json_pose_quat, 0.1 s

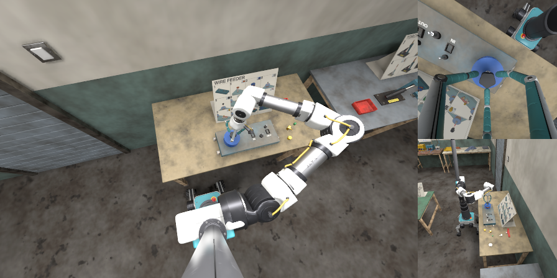R 422 -242 144, 0 0 -100, 0 100 0, 47, tips 0 -31 199, 25 15 199, -26 14 199. Base. Camera 117 -22 975, 35 -8 -93, -24 -97 0
{"arm": {"position": [0.422, -0.242, 0.144], "rotation": [0.001, -0.001, 1.000, 0.002], "gripper": 0.047, "thumb": [0.000, -0.031, 0.199], "index": [0.025, 0.015, 0.199], "middle": [-0.026, 0.014, 0.199]}, "base": [0.000, 0.000, 0.000]}

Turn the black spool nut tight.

{"arm": {"position": [0.421, -0.242, 0.145], "rotation": [-0.001, -0.318, 0.948, -0.001], "gripper": 0.048, "thumb": [0.000, -0.030, 0.199], "index": [0.026, 0.016, 0.199], "middle": [-0.027, 0.014, 0.199]}}
